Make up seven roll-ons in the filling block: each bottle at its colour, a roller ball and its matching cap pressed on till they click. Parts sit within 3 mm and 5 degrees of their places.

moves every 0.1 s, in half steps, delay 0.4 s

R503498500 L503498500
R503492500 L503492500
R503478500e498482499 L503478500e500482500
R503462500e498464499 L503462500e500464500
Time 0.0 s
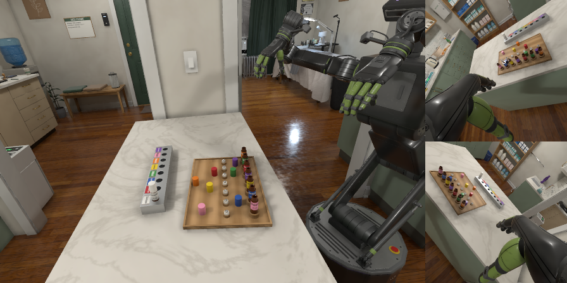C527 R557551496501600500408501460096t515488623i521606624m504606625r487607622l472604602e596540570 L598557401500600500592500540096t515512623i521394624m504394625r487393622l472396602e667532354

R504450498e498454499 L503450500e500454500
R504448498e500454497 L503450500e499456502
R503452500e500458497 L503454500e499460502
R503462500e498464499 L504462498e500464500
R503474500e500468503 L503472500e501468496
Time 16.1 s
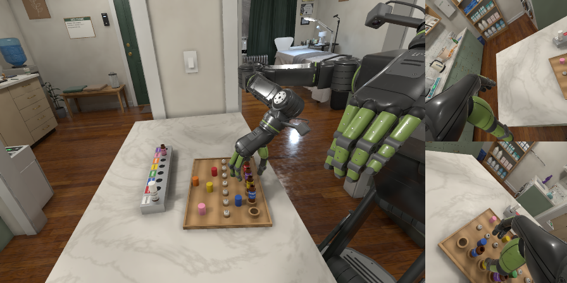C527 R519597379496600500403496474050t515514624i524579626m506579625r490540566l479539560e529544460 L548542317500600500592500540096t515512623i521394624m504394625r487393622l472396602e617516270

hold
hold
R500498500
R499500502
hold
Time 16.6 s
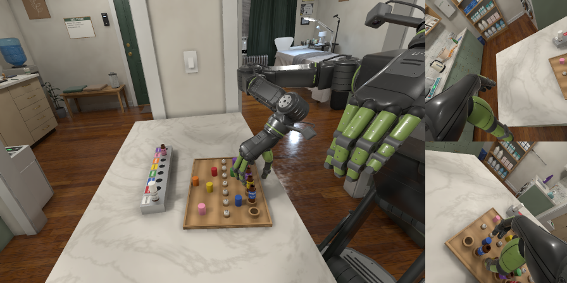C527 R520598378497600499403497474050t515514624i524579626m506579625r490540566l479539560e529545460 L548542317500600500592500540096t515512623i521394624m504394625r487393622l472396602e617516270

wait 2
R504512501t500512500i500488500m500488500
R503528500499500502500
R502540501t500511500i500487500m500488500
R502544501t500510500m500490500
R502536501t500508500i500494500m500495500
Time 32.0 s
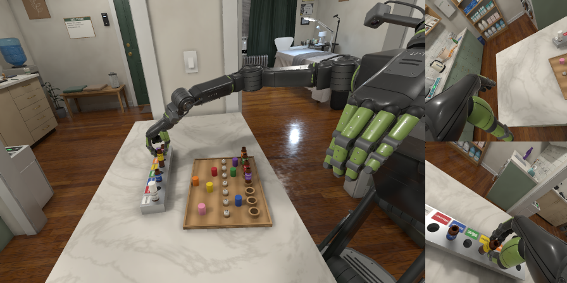C527 R441603429498600497400498501014t515530624i524561626m506558624r490541563l479540557e533547469 L547542318500600500592500540096t515512623i521394624m504394625r487393622l472396602e617516270

R503500500t502506498m500499500
Rt502505499r500501499
Rt502504499i499495498m501500500
Rt501502500i500497499m500501500
R503498500t500501500i500501500m500501500
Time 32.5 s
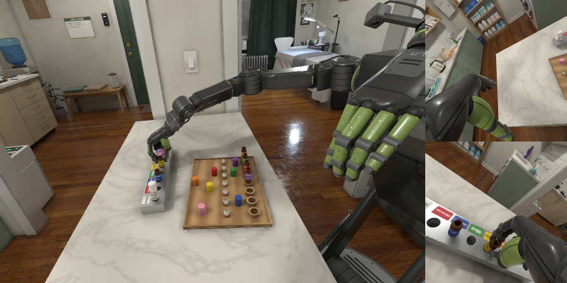C527 R441610428498600497400498501012t514532624i524562626m506556624r490541559l478541554e532550468 L548542318500600500592500540096t515512623i521394624m504394625r487393622l472396602e617516270

Rt500498500i500503500m499502500
Rt500496500i500504500m500504500
R504486498t500490500i500510500m500513501r500500502l500500501
R504464498t500487500i500514500m500518501r500500503l500500503
R513444497m500515501r500501504e502472510
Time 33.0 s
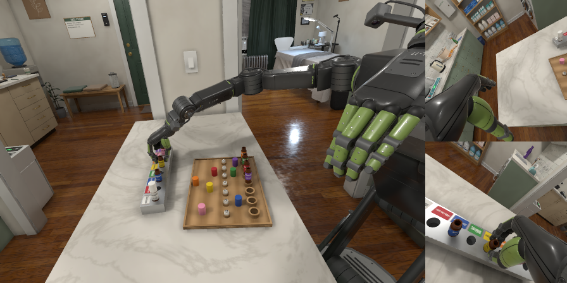C527 R441610429498600497400498501014t514530625i524563626m506557624r490542559l478541553e532550468 L548542318500600500592500540096t515512623i521394624m504394625r487393622l472396602e617516270

R528430492i500505499r500500503
R553436484502498501500l500500502
R579458474502496501500m500501500r500500502
R595478467501496498500r500500502
R602490465501496498500
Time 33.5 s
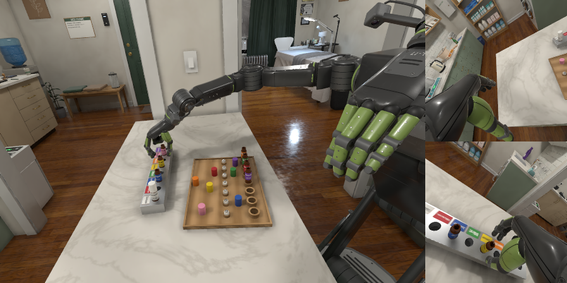C527 R443600428497600497400497501045t514517625i524578626m506576625r490542563l478541556e533545471 L547541318500600500592500540096t515512623i521394624m504394625r487393622l472396602e617515270

R602496465r500499501l501499501
R600500464500496500500
R600504464501496498500
R600506464501496498500r500499501l500499501
R602506465501496498500
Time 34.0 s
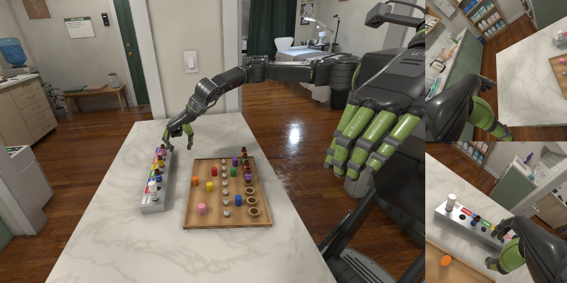C527 R465594420497600498400496498046t514516624i524577625m506577625r490542565l478541558e539542481 L548542318500600500592500540096t515512623i521394624m504394625r487393622l472396602e617515270

R602506465501496498500
R600508464
R600510464501496498500e487498484
R595512467503496500500
R587512471503496500500
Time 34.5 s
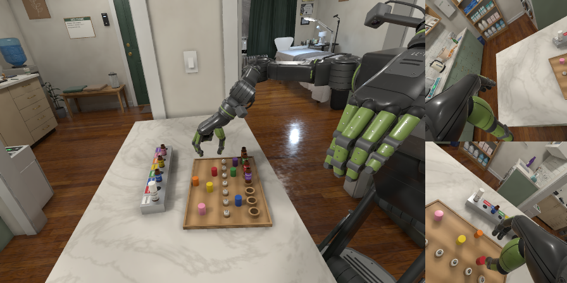C527 R491595411496600498400496495046t514516624i524577625m506577625r490540566l478539559e543543486 L548542318500600500592500540096t515512623i521394624m504394625r487393622l472396602e617515270

R567514475
R544518485
R525514492
R511506496
hold
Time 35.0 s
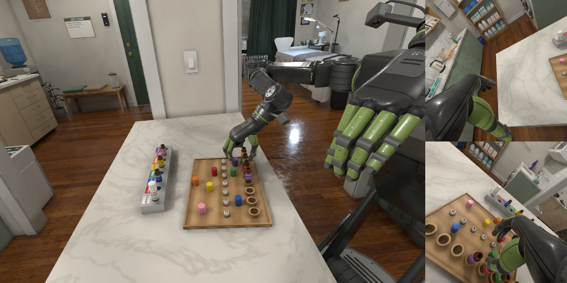C527 R517598402496600499400496491046t514516624i524577625m506577625r490540566l478539560e539544481 L548541318500600500592500540096t515512623i521394624m504394625r487393622l472396602e617516270

R503498500
hold
R503504500t501512500i500489500m500488500
R502516501
R502528501t500512500i499488500m500488500
R502536501t500504500i499495500
R501532498t500504500i500496500m500495500
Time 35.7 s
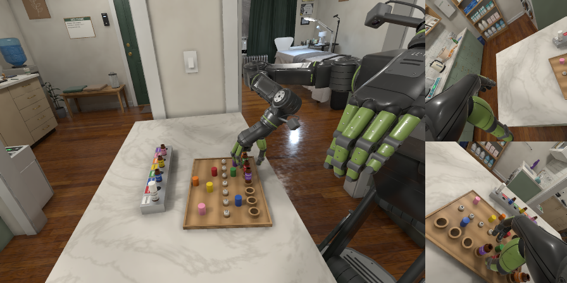C527 R521601401496600500400496491045t514516625i524577625m506577625r490540566l478539560e538546479 L548542318500600500592500540096t515512623i521394624m504394625r487393622l472396602e617516270

R503524500t500504500i500496500
R503514500t500502499i500499500m500499499
Rt500507498i499497499m500496498r500500498l501500499
Rt501513496i499494498m500494497r500500497l501500497
Rt501515495i499492497m500492497
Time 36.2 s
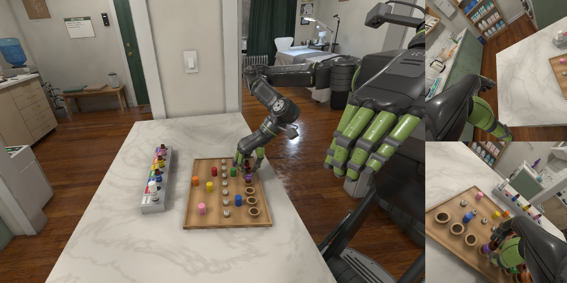C527 R520609401497600500400497491017t515530625i524563625m506562626r490540566l478539560e538550478 L548542318500600500592500540096t515512623i521394624m504394625r487393622l472396602e617516270

R502488501500502500500r500500497l501501497
R502466501500506500500t501515495r500500497l501501497
R484454513500508500500i499492498
R457456532500508500500r500500497l500500498
R436462548500510500500
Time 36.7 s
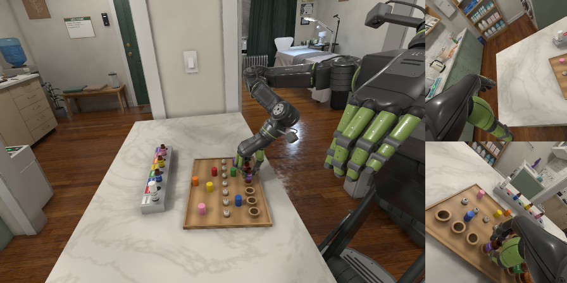C527 R521610401497600500400497491013t515533624i524562625m506560624r490540564l479539557e538550478 L548542318500600500592500540096t515512623i521394624m504394625r487393622l472396602e617516270

R426470558500510500500r500501497l500500498
R420476561500510500500
R417480561499510502500t502513496i498493498r500501498l500501498
R417482559499508502500
R420484558500508500500
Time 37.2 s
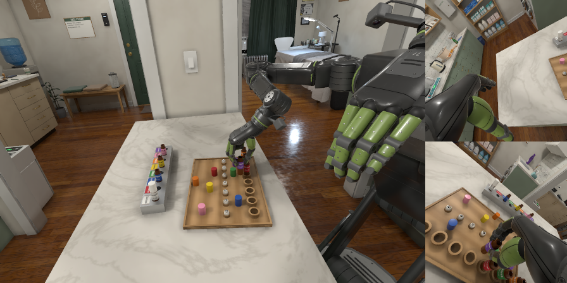C527 R510600408497600500400497499013t515533624i524561625m506560625r490540559l479540553e543545486 L548542318500600500592500540096t515512623i521394624m504394625r487393622l472396602e617516270

R419482560502510501500t501513496m500494498r499501499l500501499
R419482560500510503500e500490503
R420484558499510502500
R420484558499510502500t501512497i499493498r500501499
R420484558502508501500t501511497m499495498
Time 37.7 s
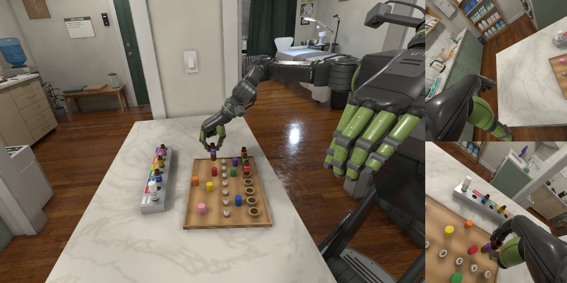C527 R487596425497600500400497508013t516533624i523562625m506559625r490541557l479541551e548543492 L548542318500600500592500540096t515512623i521394624m504394625r487393622l472396602e617516270

R420484558502508501500i499494498
R419486557500510503500r500501500
R419488557500510503500t500510497m500496498
R424490557500510500500
R431494552500510500500i499495498
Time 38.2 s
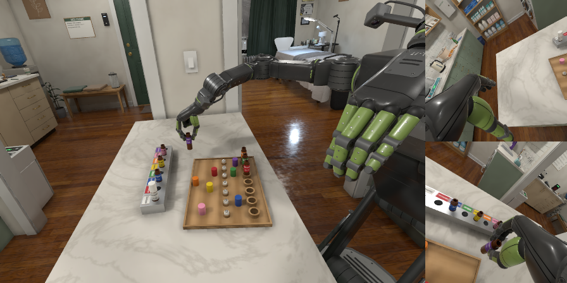C527 R466593440497600500401497516013t516532624i523562625m506559625r490542556l478541551e546542491 L548542318500600500592500540096t515512623i521394624m504394625r487393622l472396602e617516270

R445500538
R465508523
R483506512500502503500t501511496i499494498m500495498
R496502505t501512496i499493498
R503498500t501513496
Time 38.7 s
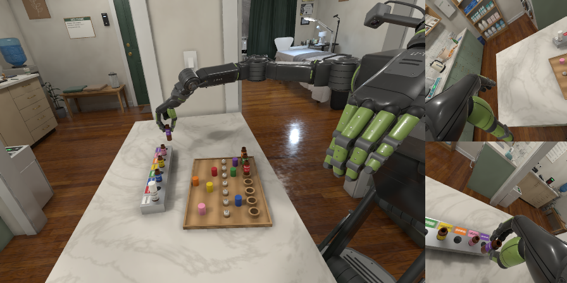C527 R444591457498600500403498525013t515532624i523562625m506560625r490543556l478541551e539542482 L547542318500600500592500540096t515512623i521394624m504394625r487393622l472396602e617516270

R504496498502500501500t501514496i499492498m500494498
hold
hold
R501522498t501513496
R502546501499500502500
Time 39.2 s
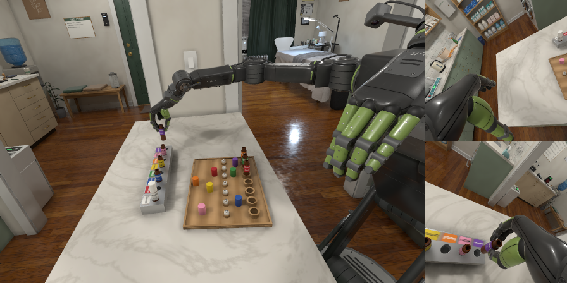C527 R438592460497600500404497526013t515533624i523562625m506560625r490543556l478541551e537543478 L548542318500600500592500540096t515512623i521394624m504394625r487393622l472396602e617516270

R502550501t501511497i499493498m500495498
R503540500t501510497i499494498
R503530497
R504524498m500496498
R504528498t501510497
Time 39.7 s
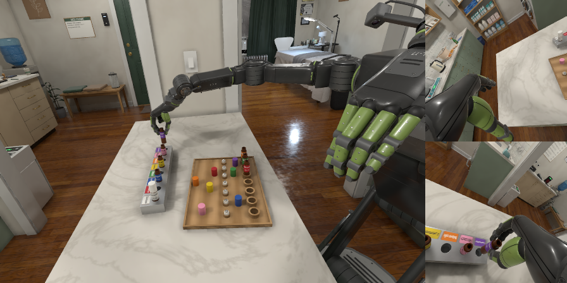C527 R438597460496600500404496526013t515533624i523562625m506560625r490543556l478541551e537545478 L548542318500600500592500540096t515512623i521394624m504394625r487393622l472396602e617516270

R503530500
R503518500
hold
R504498498
hold
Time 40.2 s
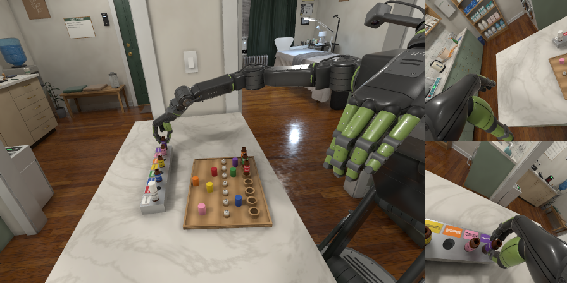C527 R438607460496600500404496526013t515532624i523561625m506560625r490543556l478541551e537549477 L548542318500600500592500540096t515512623i521394624m504394625r487393622l472396602e617516270

Rt501508498i499495499m500496499
R503500500t500503500i500498500m500499500
Rt500499500i500501500m500501500
Rt500497500i500503500m500503500
R504496498t500495500i500505500m500505500
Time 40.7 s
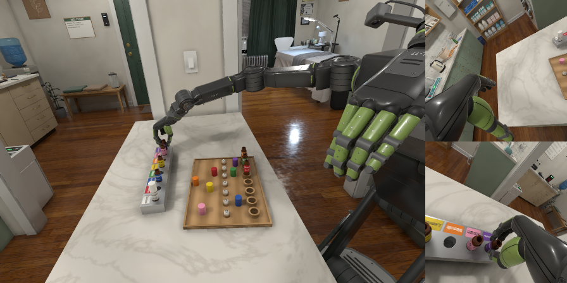C527 R438610461496600500404496526013t515532624i523562625m506560625r490543556l478541551e536550476 L548542318500600500592500540096t515512623i521394624m504394625r487393622l472396602e617516270

R503476497t500484500i500514500m500515500r500498503l501498502
R504452498500498500500t500487500m500515500r500499503l500498505
R516432493500488500500r500498506l500499504
R534424484500478500500m500504500r500499504l500499506
R560438469500472500500e533472551 Le497502500
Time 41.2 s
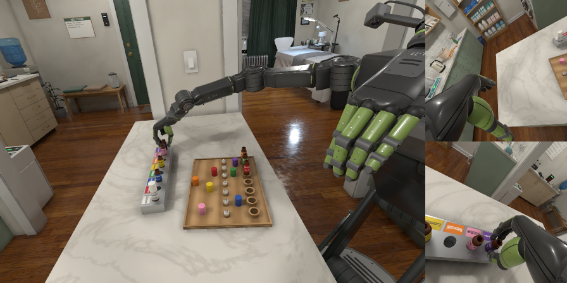C527 R438609460496600500404496526027t515525624i524569626m506567625r490543557l478541551e537549477 L547542318500600500592500540096t515512623i521394624m504394625r487393622l472396602e617516270

R578460456500472500500r500500502l501500504
R590480448500472500500r500500502
R593492445500472500500r500500502
R593498448501472498500r500500502
R593502448501470498500
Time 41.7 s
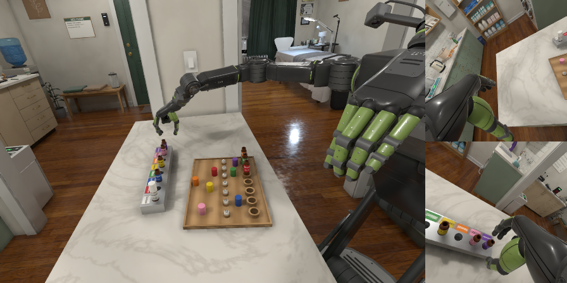C527 R447594456496600499401496510046t515516624i524577625m506577625r490541562l478539558e542543485 L548542318500600500592500540096t515512623i521394624m504394625r487393622l472396602e617516270

R593506445500470497500
R593506445500472497500
R592506446498472499500
R593506448500472500500
R593506448501472498500
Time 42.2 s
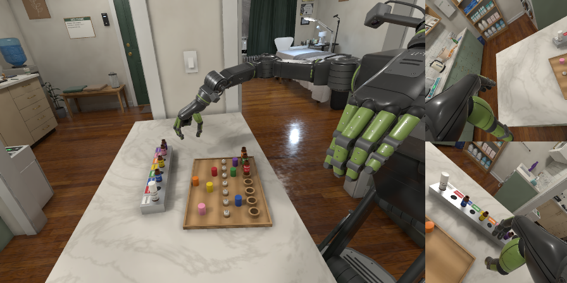C527 R474593440496600499402496480046t515516624i524577625m506577625r490541565l479539560e555543499 L548542318500600500592500540096t515512623i521394624m504394625r487393622l472396602e617516270

R593506445500472497500
R592508446498472499500
R590510448500470500500
R584512453501470498500
R571516458501474498500
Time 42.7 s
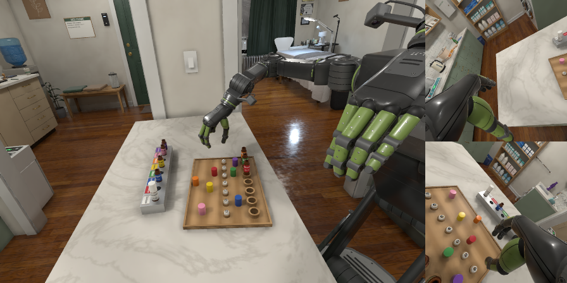C527 R496595427496600499410496458046t515516624i524577625m506577625r490541565l479539560e560543503 L548542318500600500592500540096t515512623i521394624m504394625r487393622l472396602e617516270

R551518470498484499500
R532516480
R516508490
hold
R503498500
